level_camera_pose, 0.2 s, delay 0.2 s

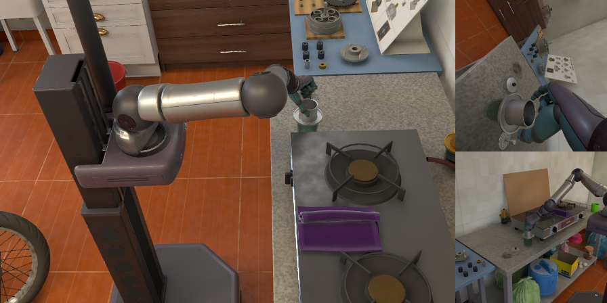R 176 1047 1214, 48 88 -9, 19 0 98, 47, tips 15 4 125, 15 89 125, 6 44 68, -10 40 60, -22 40 54. Base. Camera 1187, -6 72 70, 100 8 0
R544762554548588491519500598047t500500500i500500500m500500500r500500500l500500500 B500500500

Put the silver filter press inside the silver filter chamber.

R554761547538592488535498594047m500500506r500500504l500500503
